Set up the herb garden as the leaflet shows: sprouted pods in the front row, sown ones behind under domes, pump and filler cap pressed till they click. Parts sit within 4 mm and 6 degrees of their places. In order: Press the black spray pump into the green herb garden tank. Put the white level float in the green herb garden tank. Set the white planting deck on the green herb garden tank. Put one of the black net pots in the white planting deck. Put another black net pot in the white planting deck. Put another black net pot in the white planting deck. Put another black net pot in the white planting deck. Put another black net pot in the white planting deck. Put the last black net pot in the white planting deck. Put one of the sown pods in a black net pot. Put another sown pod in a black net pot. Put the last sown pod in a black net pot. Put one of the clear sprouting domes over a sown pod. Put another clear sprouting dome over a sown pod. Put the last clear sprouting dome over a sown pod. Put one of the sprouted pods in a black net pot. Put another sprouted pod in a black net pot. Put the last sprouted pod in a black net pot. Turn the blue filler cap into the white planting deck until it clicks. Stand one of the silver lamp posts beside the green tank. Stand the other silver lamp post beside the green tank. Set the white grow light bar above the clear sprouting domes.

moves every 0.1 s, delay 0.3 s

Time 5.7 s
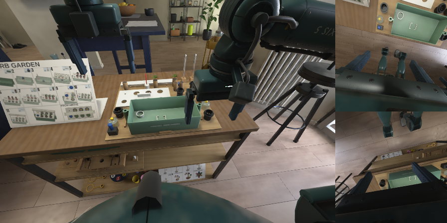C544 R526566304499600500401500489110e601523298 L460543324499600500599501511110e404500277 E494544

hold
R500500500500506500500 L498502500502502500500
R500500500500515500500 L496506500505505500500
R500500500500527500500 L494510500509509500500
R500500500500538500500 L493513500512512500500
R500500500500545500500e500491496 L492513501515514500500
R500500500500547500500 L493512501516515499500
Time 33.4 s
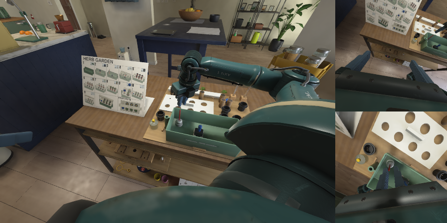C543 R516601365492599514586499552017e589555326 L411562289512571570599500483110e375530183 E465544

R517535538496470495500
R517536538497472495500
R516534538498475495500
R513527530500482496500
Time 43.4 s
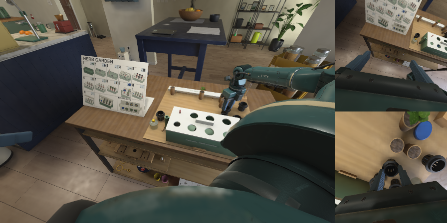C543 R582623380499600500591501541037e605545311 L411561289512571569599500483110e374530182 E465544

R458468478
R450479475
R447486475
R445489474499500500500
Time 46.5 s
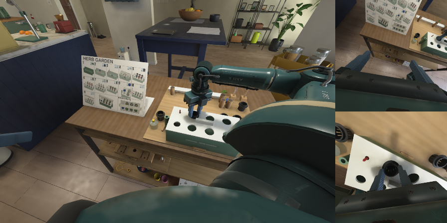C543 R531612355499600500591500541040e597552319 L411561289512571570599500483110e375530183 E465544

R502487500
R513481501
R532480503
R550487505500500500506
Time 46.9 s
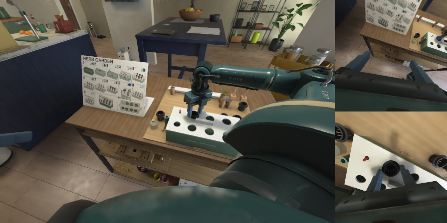C543 R531611355500600500591500541048e597551319 L411561289512571569599500483110e375530183 E465544

R558496506
R560502506499500500500
R561505506
R561506506
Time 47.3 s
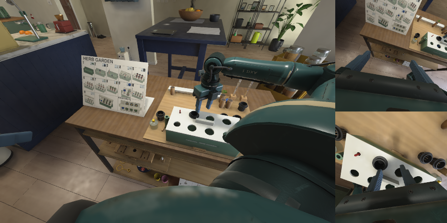C543 R542604357499600501591500541053e604544312 L411561289512571570599500483110e375530183 E465544

R560508505
R556514505500501499500e506490484
R550524505e503498493
R537527504
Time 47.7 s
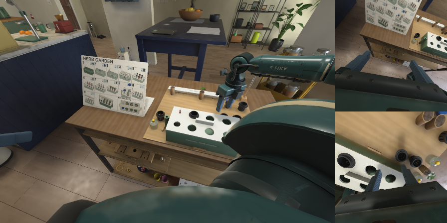C543 R568606359499600500591501541054e611534300 L411561289512571570599500483110e375530183 E465544

R520523502
R506516500
R501510500
hold
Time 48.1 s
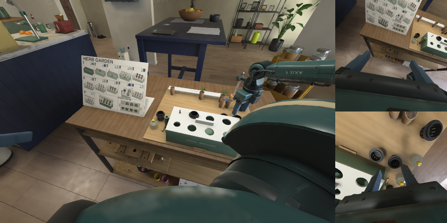C543 R590616361500600500591500541054e612532296 L411562289512571570599500483110e374530182 E465544

hold
R500500500
hold
hold
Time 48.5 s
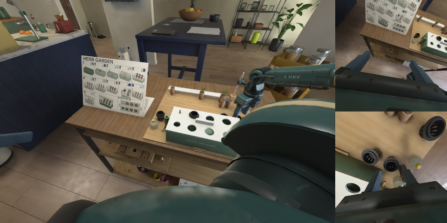C543 R590619361500600500591500541054e612532297 L411562289512571570599500483110e374530183 E465544

hold
R500503500
R500507500500500501500
R500511501
R500512501501500501500
R500511501
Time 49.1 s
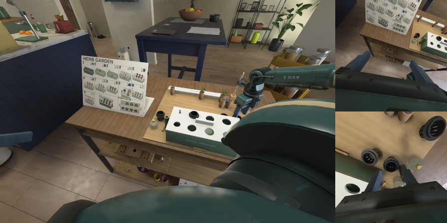C543 R590621361500600500591500541054e612533297 L411562289512571570599500483110e375530183 E465544

R500508500501500500477
R500504500500500500500
hold
R500500500
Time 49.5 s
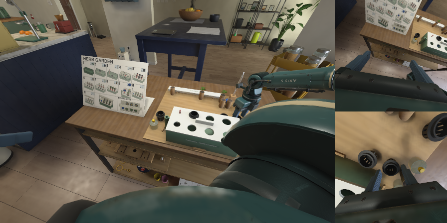C543 R590625362499600501591500541054e612534298 L411562289512571570599500483110e374530183 E465544

hold
hold
hold
hold
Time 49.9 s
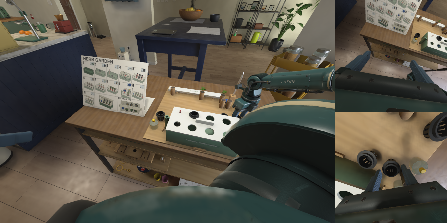C543 R590625362499600501591501541050e612534299 L411562289512571570599500483110e374530183 E465544

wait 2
R500498500
R500490500
R499477500
R497460498
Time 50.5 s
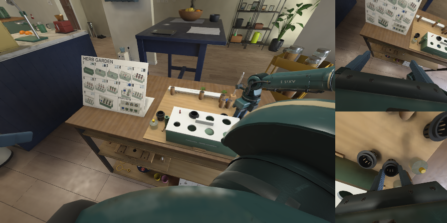C543 R590625362499600501591501541037e612534298 L411562289512571570599500483110e374530183 E465544

R492446494
R480446485e506489479
R467455476
R456471469499500499500
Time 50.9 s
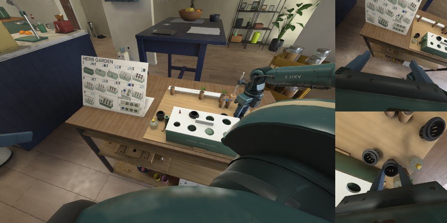C543 R590613361499600501591500541037e613529293 L411562289512571569599500483110e374530182 E465544

R453487467
R464502475
R479510486
R491510494
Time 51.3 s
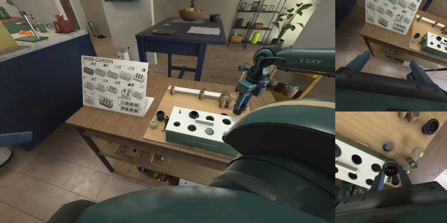C543 R575597351500600501591499541037e614526288 L411561289512571570599500483110e374530183 E465544

R496506497
R498503498
hold
hold
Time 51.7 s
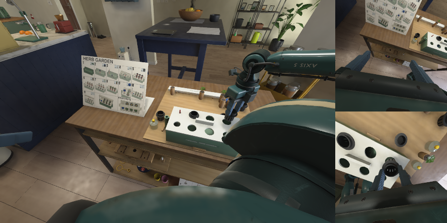C543 R567599345500600500591500541037e614526289 L411561289512571569599500483110e374530183 E465544

hold
hold
R500506501
R500513501500499501500
R499521501
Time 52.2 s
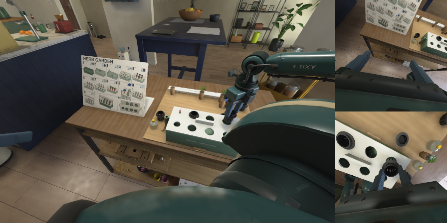C543 R567600345500600500591500541037e614526289 L411561289512571570599500483110e375530183 E465544

R499524500
R500522500
R500517500
R500510500
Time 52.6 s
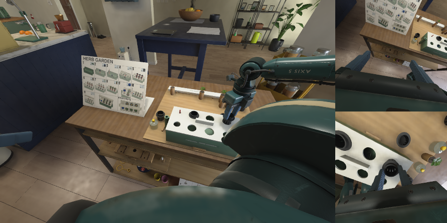C543 R567607345499600500591501541037e613527291 L411561289512571570599500483110e374530183 E465544

hold
R500500500
hold
R500500500500500500511
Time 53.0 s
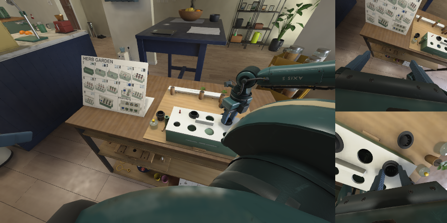C543 R567612345499600500591501541037e613528293 L411561289512571570599500483110e375530183 E465544

hold
hold
hold
R500498500
R498490501
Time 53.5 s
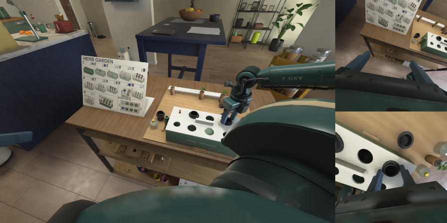C543 R567612345499600500591501541048e613528293 L411561289512571570599500483110e375530183 E465544

R493481502e501504499
R474479509
R454483515500500500506
R442492519
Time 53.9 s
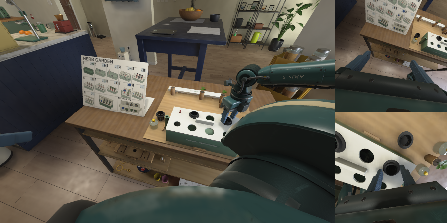C543 R566608346499600500591501541048e613528292 L411561289512571570599500483110e375530183 E465544

R437499520
R436504521
R437505521
R437505520501500499500
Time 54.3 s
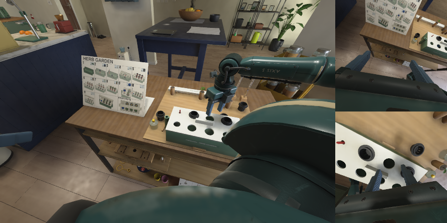C543 R544604353499600500591501541054e606542309 L411562289512571569599500483110e374530183 E465544

R436505520e442532539
R435506520e440524533
R437508520e439518527
R440517519
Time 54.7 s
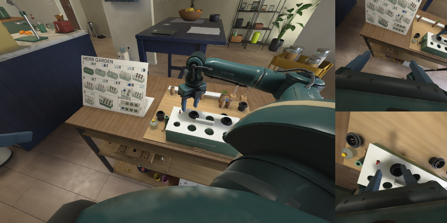C543 R517606361500600500591500541054e585559328 L411562289512571569599500483110e374530183 E465544

R448526517
R467528511
R485523505
R496515502
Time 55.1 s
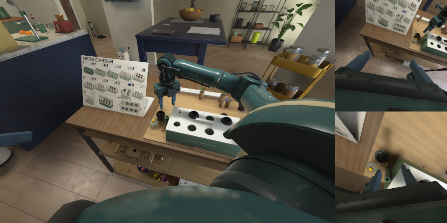C543 R495610368500600500591500541054e566564336 L411561289512571569599500483110e375530183 E465544

R499508500
hold
R500501500
hold
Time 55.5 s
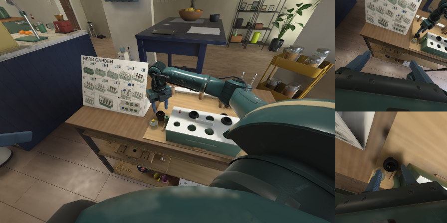C543 R489619370500600500591500541054e556569337 L411561289512571570599500483110e374530183 E465544

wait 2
R501503500
R501507499
R500511499499501501500
R499512500
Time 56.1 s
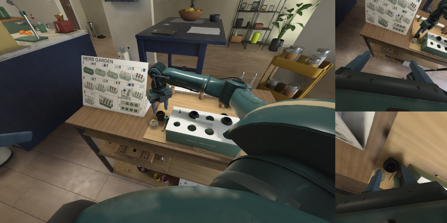C543 R489619370500600500591500541054e557569337 L411561289512571570599500483110e375530183 E465544

R500511500
R500509500500500500478
hold
hold
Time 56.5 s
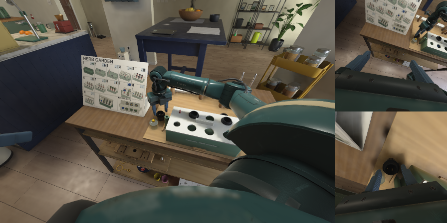C543 R489624370499600499591501540054e557571336 L411561289512571569599500483110e375530183 E465544

hold
hold
hold
R500498500
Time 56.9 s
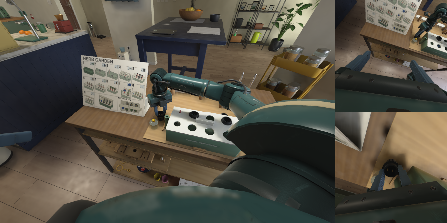C543 R489625370499600499591501540037e557571336 L411561289512571570599500483110e375530183 E465544

R500489500
R501476499
R505458495
R513446489
R526450477
R538463465
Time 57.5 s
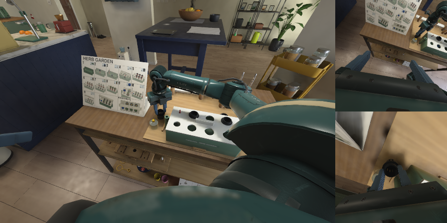C543 R489619369499600500592501540036e558568337 L411561289512571569599500483110e375530183 E465544

R547479456
R550489453499500499500
R550495453
R548497455
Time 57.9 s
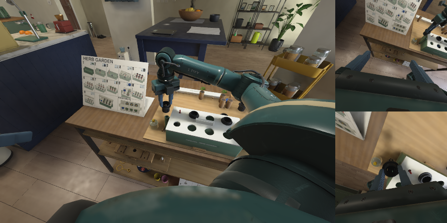C543 R501600359498600501591501540036e575561333 L411561289512571569599500483110e375530183 E465544

R537502465499500499500
R523505478
R512506489
R506503494
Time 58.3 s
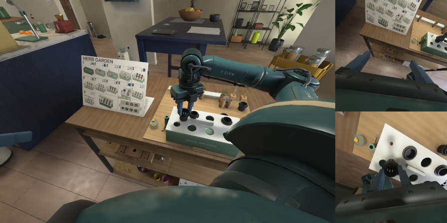C543 R521598340499600501591500540036e595552321 L411561289512571570598500483110e374530183 E465544

R502501497
hold
hold
hold
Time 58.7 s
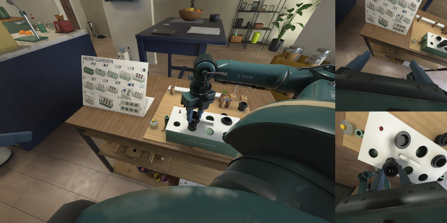C543 R525599336500600500591500541036e599549318 L411561289512571570599500483110e374530183 E465544

hold
R499507501
R499514502501500501500
R499521501
R500523500
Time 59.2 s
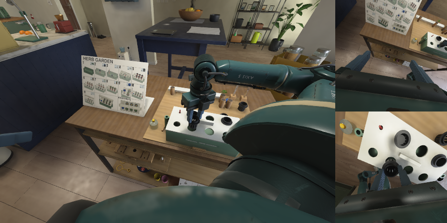C543 R525600336500600500591500540036e599550318 L411561289512571570599500483110e375530183 E465544

R500522500
R500517500
R500510500
hold
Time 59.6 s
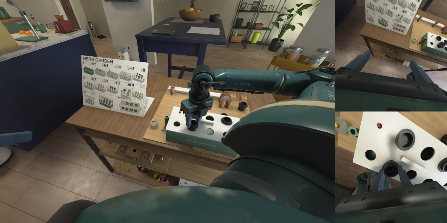C543 R525608336499600501591500540036e599551318 L411561289512571570599500483110e375530183 E465544

hold
hold
R500500500500500500510
R500500500500500500509
hold
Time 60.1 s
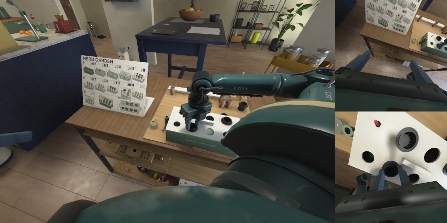C543 R525612336499600501591500540036e599551318 L411561289512571570599500483110e375530183 E465544

hold
R500494500
R500485500
R507472505500501500500
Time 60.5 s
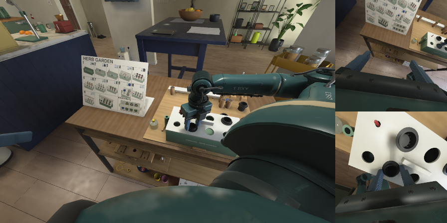C543 R525612336499600501591500540045e599551318 L411561289512571570599500483110e375530183 E465544

R519462512500502500500
R534465521500504500509
R546481528499505500500
R552497533499506500500
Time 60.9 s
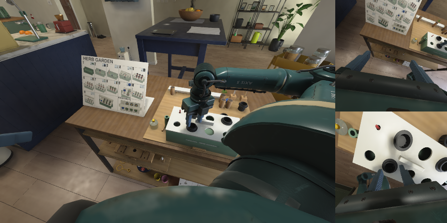C543 R529601339499600501592500539045e601547315 L411561289512571570599500483110e375530183 E465544

R556506534500506499500
R555509534500507499500e510488482
R555509534500507500500
R555509535500507500500
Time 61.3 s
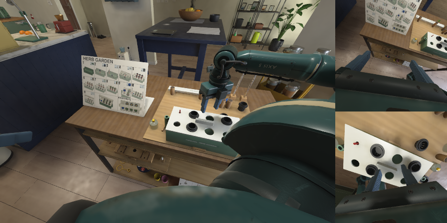C543 R549598351499600500595501532054e609537304 L411561289512571570599500483110e374530183 E465544

R556510535500507499500
R555510535500507499500
R555509535500507499500
R554510535500507499500
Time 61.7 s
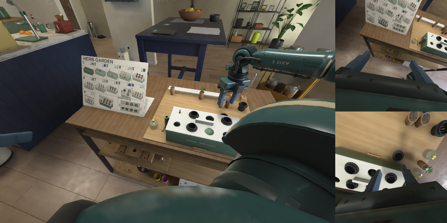C543 R572602366499600500598501522054e610535301 L411562289512571570599500483110e374530183 E465544

R555511535501506499500
R551517533501505499500
R548526531500505499500
R535530523
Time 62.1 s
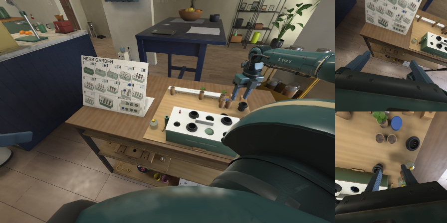C543 R595606380499600500599501512054e608539306 L411562289512571570599500483110e374530182 E465544

R519528513
R506519505501501499500
R500511502
R500505501
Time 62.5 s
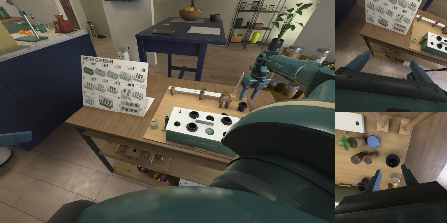C543 R611616389499600499600501508054e601549315 L411562289512571569599500483110e374530182 E465544

hold
hold
R499500500
hold
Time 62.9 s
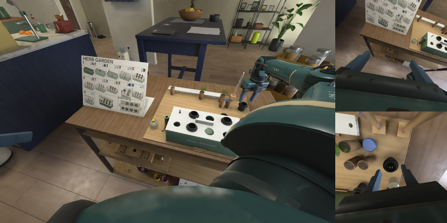C543 R611619390500600500600500507054e600550316 L411562289512571570599500483110e375530183 E465544

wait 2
R500503500
R499507499500500501500
R499511499
R499512499501500501500
R499512500
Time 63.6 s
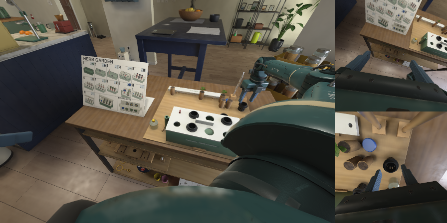C543 R611621389500600500600500507054e600551316 L411562289512571570599500483110e375530183 E465544

R500509500501500500477
R500505500500500500500
hold
hold
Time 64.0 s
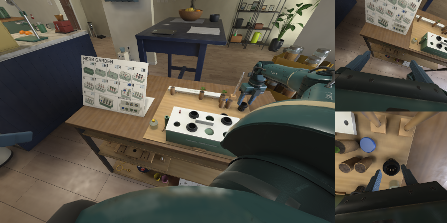C543 R610625389499600501600501507054e600552317 L411562289512571570599500483110e374530183 E465544

hold
hold
R500498500
R499490499
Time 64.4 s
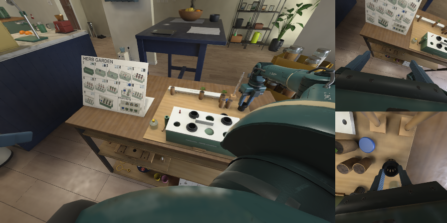C543 R610626389499600501600501507037e600552317 L411562289512571570599500483110e374530183 E465544

R497479497500499500500
R486467488500498500500
R475461477500496500500
R463465467499494500500
R456474461499494501500e517472470
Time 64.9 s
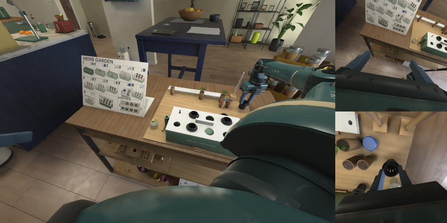C543 R608618387499600501600501508037e603547313 L411562289512571569599500483110e374530182 E465544

R452480458499493501500
R452483457499492500500
R452483458499492500500
R451484458499492500500
